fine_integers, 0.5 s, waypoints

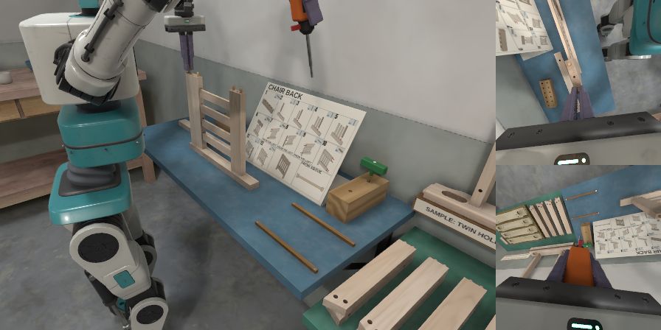R 463 -337 519, 41 -13 -90, 13 99 -8, 42. L 343 244 324, 0 0 -100, -100 -9 0, 6. Base. Camera 101 -909 563, 33 81 -49, 93 -38 1
46258,-33697,51936,1501,27053,-1518,4183,34264,24375,32354,23191,-21156,-33,623,0,0,0

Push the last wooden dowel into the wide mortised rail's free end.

46262,-33675,51989,1498,27003,-1551,3182,34289,24411,31868,23322,-21095,-19,1723,-2,2,0
